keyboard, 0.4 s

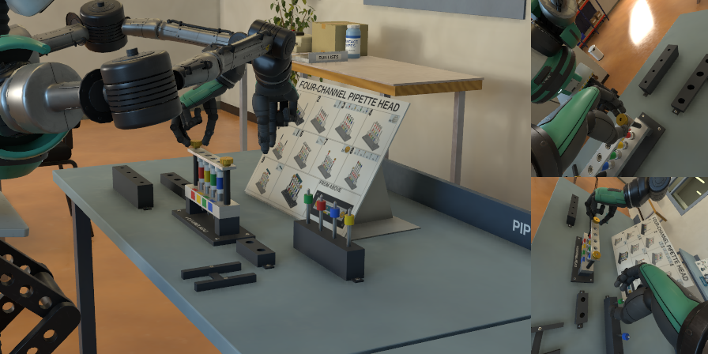R 2 329 1564, 0 100 1, 8 -1 100, 37, tips 15 20 125, 24 73 126, 6 72 125, -10 40 66, -21 39 59. L -145 378 1827, 0 100 0, 100 0 3, 22, tips 13 -28 124, 24 -65 125, 6 -65 125, -10 -43 56, -22 -42 51. Base. Camera 548, 0 24 97, 100 0 0

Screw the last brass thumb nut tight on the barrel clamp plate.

L> d1 f1 s1 q34 l1 z13 thumb 1 8 0 index 0 -5 0 middle 0 -6 0 ring 0 3 6 little 1 2 5
